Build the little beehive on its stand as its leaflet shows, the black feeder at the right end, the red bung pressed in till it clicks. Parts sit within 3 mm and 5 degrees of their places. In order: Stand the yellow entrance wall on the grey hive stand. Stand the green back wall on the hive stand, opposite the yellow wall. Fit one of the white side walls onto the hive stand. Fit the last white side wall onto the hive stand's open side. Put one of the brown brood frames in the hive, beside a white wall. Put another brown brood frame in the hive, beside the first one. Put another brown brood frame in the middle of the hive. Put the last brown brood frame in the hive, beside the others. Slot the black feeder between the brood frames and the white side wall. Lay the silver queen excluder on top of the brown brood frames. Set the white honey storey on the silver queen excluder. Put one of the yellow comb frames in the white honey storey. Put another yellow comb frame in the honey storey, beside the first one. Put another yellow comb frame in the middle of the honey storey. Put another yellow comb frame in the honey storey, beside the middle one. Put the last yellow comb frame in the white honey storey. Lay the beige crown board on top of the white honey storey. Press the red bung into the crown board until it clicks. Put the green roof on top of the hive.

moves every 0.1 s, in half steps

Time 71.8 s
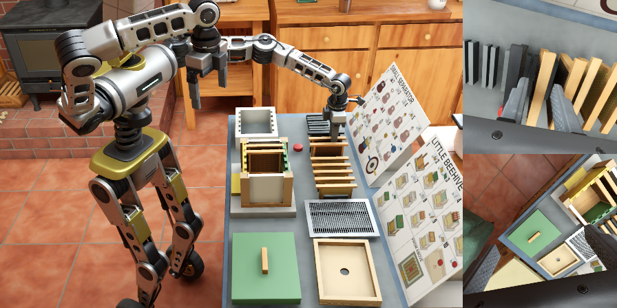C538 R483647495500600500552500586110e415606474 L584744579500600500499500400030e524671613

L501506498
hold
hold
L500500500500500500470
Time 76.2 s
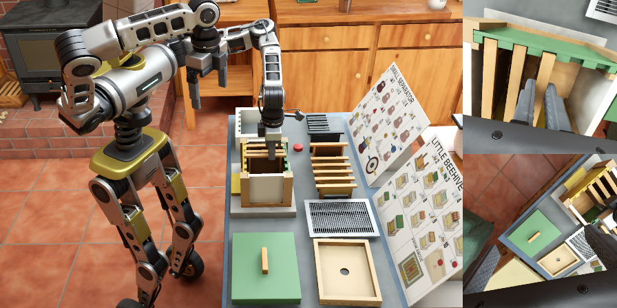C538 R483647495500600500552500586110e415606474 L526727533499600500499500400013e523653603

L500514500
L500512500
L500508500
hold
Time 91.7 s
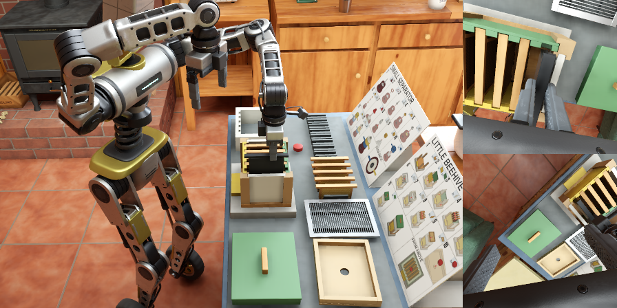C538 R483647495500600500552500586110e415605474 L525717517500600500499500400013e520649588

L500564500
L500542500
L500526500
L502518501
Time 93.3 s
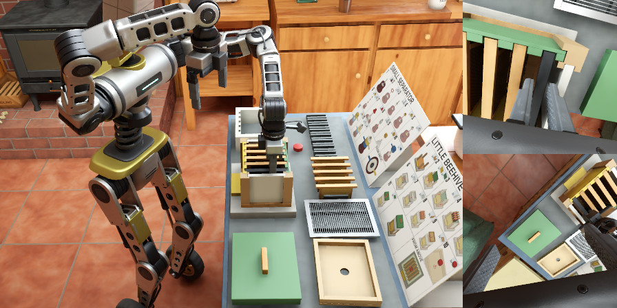C538 R483647495500600500552500586110e415606474 L525726518500600500499500400018e520653587

L484458550
L478458575
L476456587
L474458587
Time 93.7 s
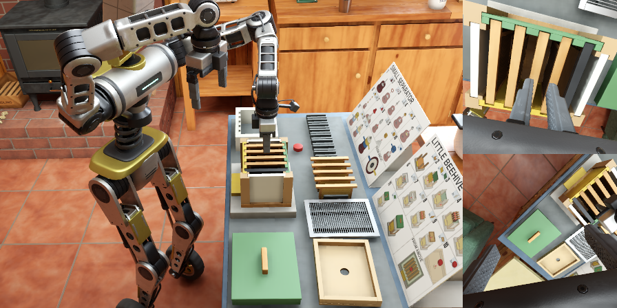C538 R483647495500600501552500586110e415606474 L521717534500600499499499400018e521646602

L474462580
L480468567
L485476548
L491488529
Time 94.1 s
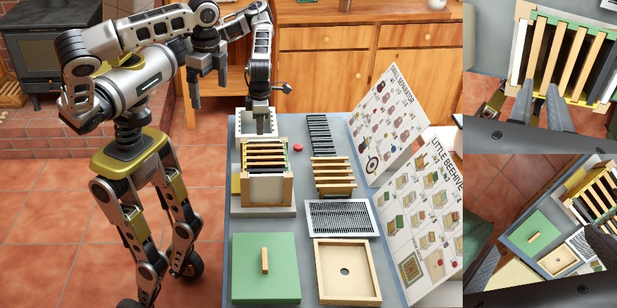C538 R483647495500600500552500586110e415606474 L517710547500600499499499400018e519643617

L497496512
hold
hold
hold
B500500502
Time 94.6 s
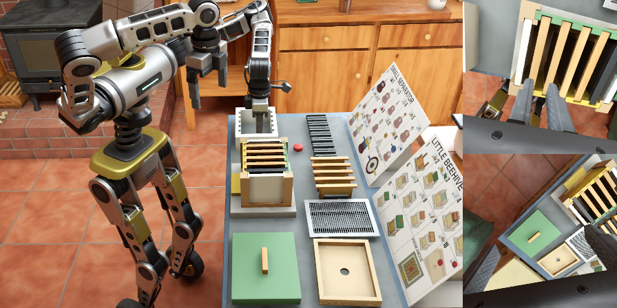C538 R483647495500600500552500586110e415606474 L517710547500600500499500400018e519643619

B500500508
B500500518
L500500500 B500500528
B500500536
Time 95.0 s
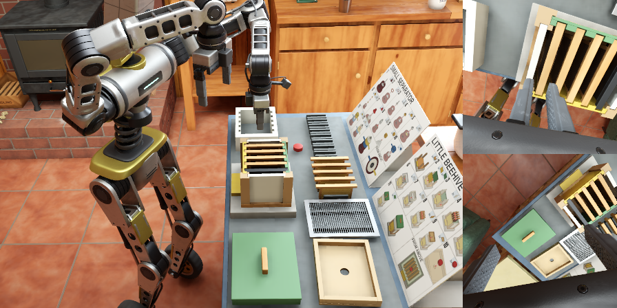C538 R487647499500600500546500589110e420606475 L518710554500600500505500400018e516643624

R501500503 L499500502 B500500544
B500500552
L501500503 B500500560
B500500566
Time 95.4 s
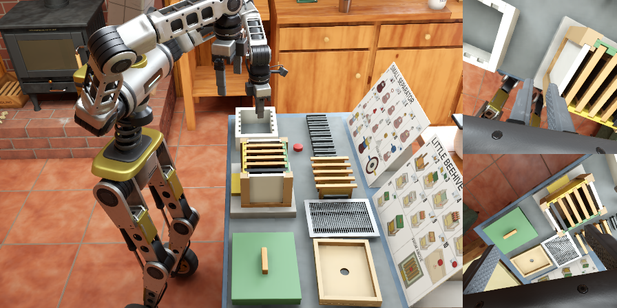C538 R497647513500600500531500595110e433606477 L518710572500600500521500402018e506643639

B500500571
B500500575
B500500578
B500500581
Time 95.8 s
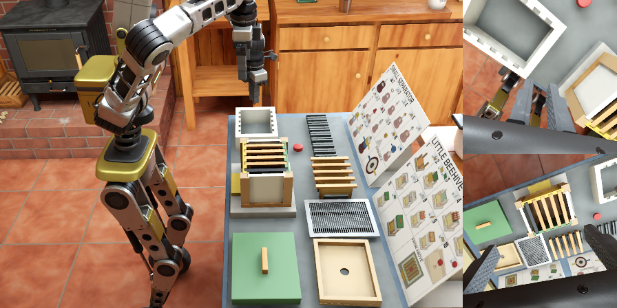C538 R507647534500600500509500600110e452606485 L513710596500600500543500410018e487643659

B500500582
B500500582
B500500581
R500500500 B500500579
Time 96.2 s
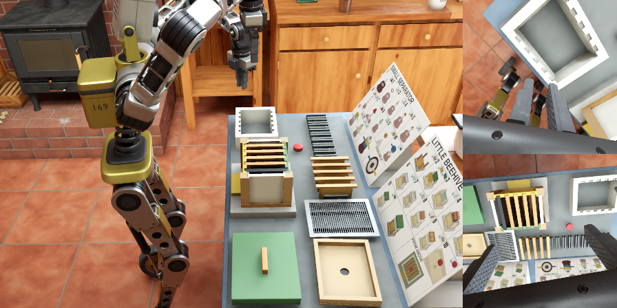C538 R511647559500600500484500599110e471606497 L502710621500600500564500423018e462643675

B500500575
B500500571
B500500566
B500500559
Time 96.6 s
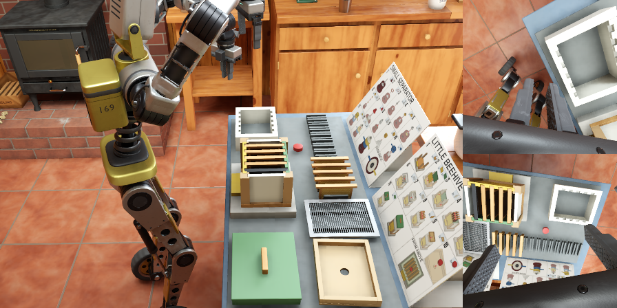C538 R510647580500600500464500593110e484606512 L489710639500600500578500438018e437643683

B500500552
B500500545
B500500537
R501500498 B500500527
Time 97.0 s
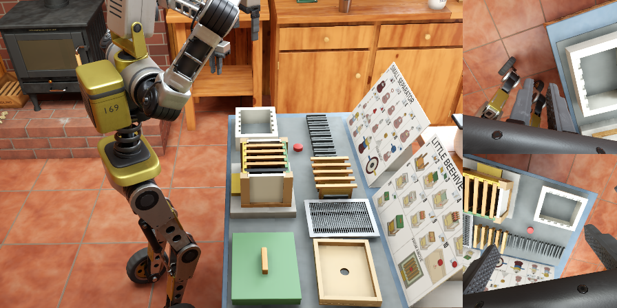C538 R507647592500600500452500588110e490606523 L479710648500600500585500448018e420643686

L501500498 B500500518
R501500496 L503500497 B500500509
R501500498
hold
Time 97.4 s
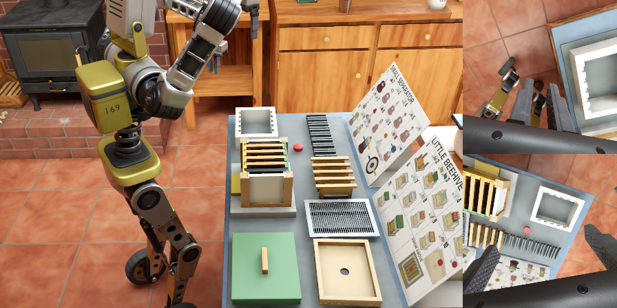C538 R507647594500600500450500587110e492606525 L477710649500600500587500450018e416643686

hold
hold
R506512485500504500500
R513526468502510501493
R521542448502516501500
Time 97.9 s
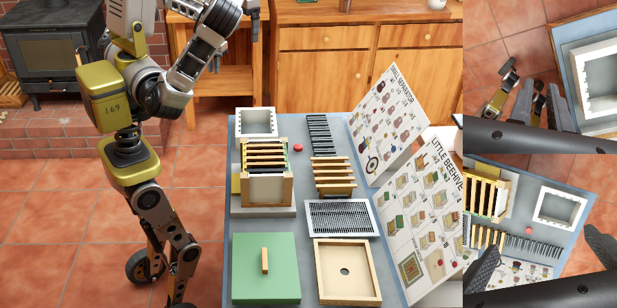C538 R508650591500600501453499588103e493606521 L477710649500600500587500450018e416643686

R526552435502522501495e530530430
R529560428502524501500e538546421
R532564425502524501494e535552419
R531566422502526501500e528558419
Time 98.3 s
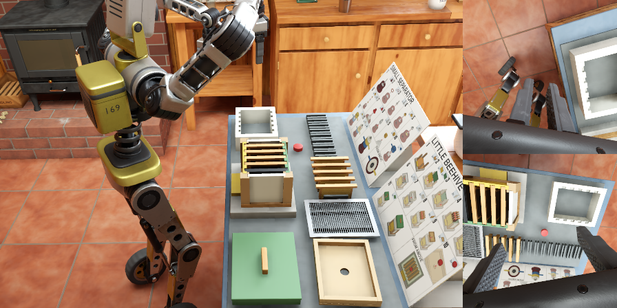C538 R514662576499600502469498595092e500615505 L477710649500600500587500450018e416643686

R531564422502526501495e521562420
R531564422502526501500e513564424
R533564423502526501495e511572425
R532564425502526501500
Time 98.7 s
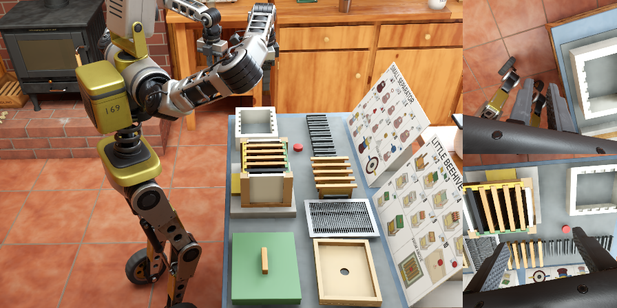C538 R521676559500600505488495599082e503629487 L477710649500600500587500450018e416643686

R531564422502526501495
R531564424502524501500e490580434
R531564424503524499494
R533564423503526499500
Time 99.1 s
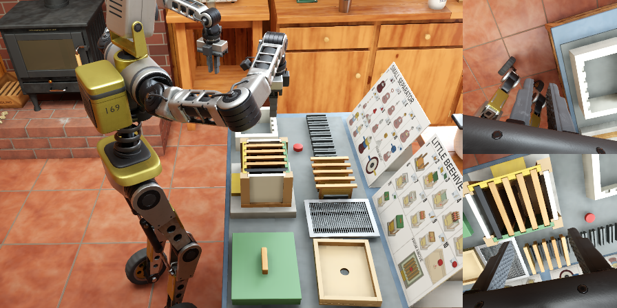C538 R527689545500600507505493600070e501646473 L477710649500600500587500450018e416643686

R533564423502526501495
R533564423502526501500
R533564423501526498495
R533564423501526498500
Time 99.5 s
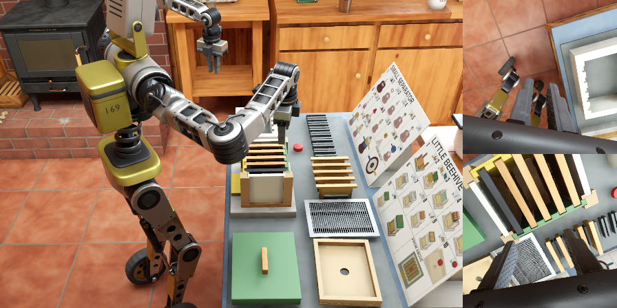C538 R535704526502600509527491596061e493662463 L477710649500600500587500450018e416643686

R533564423503524499494
R532566425503524499500
R531566422501526498495
R533564423501526498500e468522483
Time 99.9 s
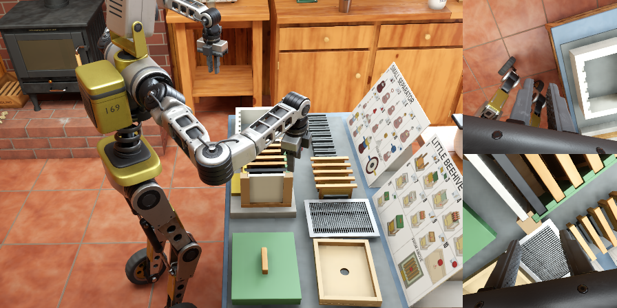C538 R542719509504599510544489589050e485672458 L477710649500600500587500450018e416643686

R533564423501526498495
R533564423501526496500
R532564425503526497495
R532568426501524498500
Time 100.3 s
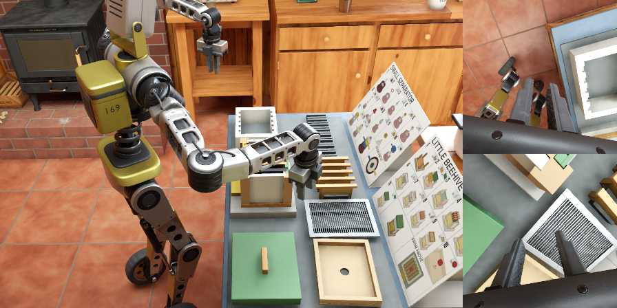C538 R549733492507599511561487578040e480674455 L477710649500600500587500450018e416643686

R529574432501522498500e506484500
R523578449501516498500e517474505
R513578467501512498500e524478510
R509564484
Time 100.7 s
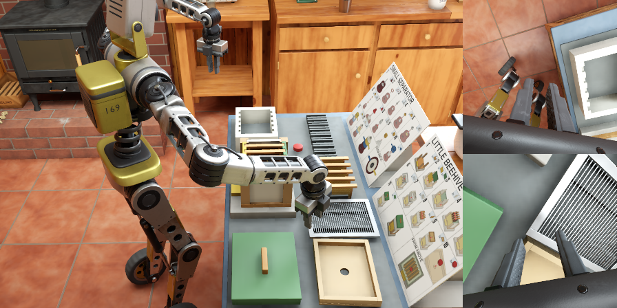C538 R553747481509599510570487571040e483670457 L477710649500600500587500450018e416643686

R504544495
R502522501
hold
hold
